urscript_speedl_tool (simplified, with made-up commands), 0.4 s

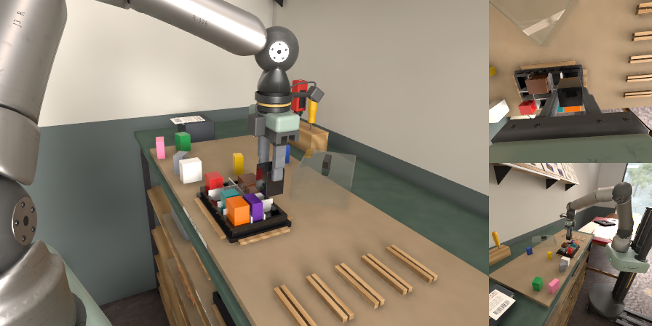R 55 261 588, 0 100 0, 43 0 -90, 43. Base. Camera 401, 1 39 92, 100 -1 0

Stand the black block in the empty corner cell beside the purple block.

speedl(in_tool([0.000, 0.000, 0.017, -0.03, -0.02, 0.00]), a=5)
rq_move(178)
set_base([0.000, 0.000, 0.000])
